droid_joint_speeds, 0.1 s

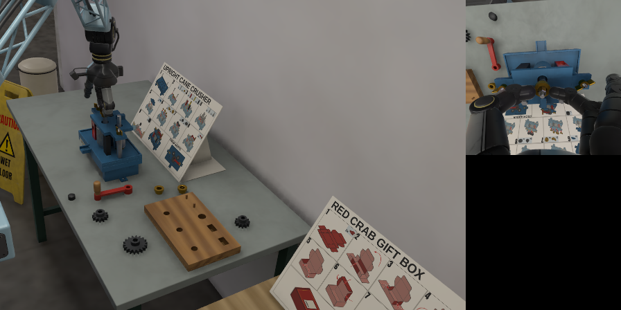R joints -34 51 18 84 -19 48 -24, 595 556 205, 0 0 -100, 12 99 0, 23, tips 0 -26 158, 30 118 163, 0 20 161, -30 118 163. Torso joints 596. Base. Camera 86 -879 973, 51 69 -52, 83 -54 10

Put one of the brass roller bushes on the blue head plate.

[-0.02, 0.04, -0.01, -0.02, -0.01, -0.01, 0.01, 0.95, 0.000, 0.000, 0.000, 0.000, 0.000, 0.000, 0.000, 0.000, 0.000, 0.000, 0.000, 0.000, 0.000, 0.000, 0.000, 0.00]
